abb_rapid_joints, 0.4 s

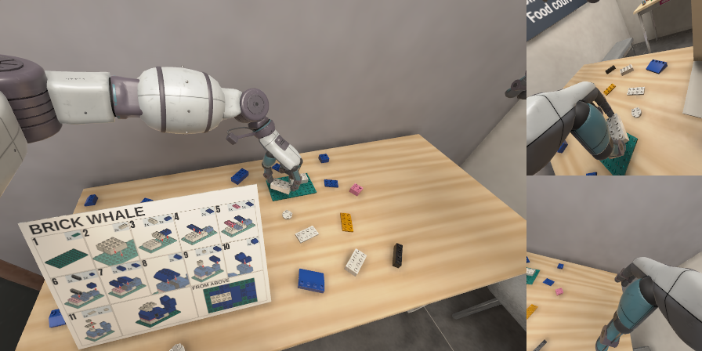R joints 90 69 -29 118 -109 95 -144, 655 -397 404, 0 0 -100, 100 0 0, 119, tips 21 -14 152, 30 130 154, 6 130 155. L joints 118 39 -105 94 122 -53 -65, 692 45 81, 0 0 -100, 25 97 0, 36, tips 21 -20 153, 21 -97 154, 9 -55 79. Torso joints 404. Base. Head 11 46. Camera 226 15 595, 68 13 -72, 19 -98 0
T_ROB_R: MoveAbsJ [89.8,69.1,-28.9,118.0,-109.1,95.1,-143.6], vmax, fine, tool0;
T_ROB_R: g_MoveTo 119.0;
T_ROB_R: Set_thumb [21.3,-13.6,151.9];
T_ROB_R: Set_index [29.9,129.6,153.6];
T_ROB_R: Set_middle [5.7,130.2,154.5];
T_ROB_L: MoveAbsJ [118.5,38.5,-105.2,94.1,122.1,-53.1,-64.7], vmax, fine, tool0;
T_ROB_L: g_MoveTo 35.6;
T_ROB_L: Set_thumb [21.5,-19.9,153.1];
T_ROB_L: Set_index [21.1,-97.2,154.3];
T_ROB_L: Set_middle [8.9,-54.6,79.0];
Set_torso [403.8];
Set_base [0.0,0.0,0.0];
Set_head [10.8,46.2];

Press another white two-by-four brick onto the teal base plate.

T_ROB_R: MoveAbsJ [89.6,69.1,-28.9,118.0,-109.1,95.0,-143.6], vmax, fine, tool0;
T_ROB_L: MoveAbsJ [125.1,34.8,-115.0,97.4,109.6,-32.0,-28.5], vmax, fine, tool0;
T_ROB_L: g_MoveTo 20.8;
T_ROB_L: Set_thumb [23.3,-49.4,147.0];
T_ROB_L: Set_index [25.1,-68.3,148.4];
T_ROB_L: Set_middle [8.8,-55.3,78.6];
Set_base [-0.1,-0.1,0.0];
Set_head [10.7,46.3];
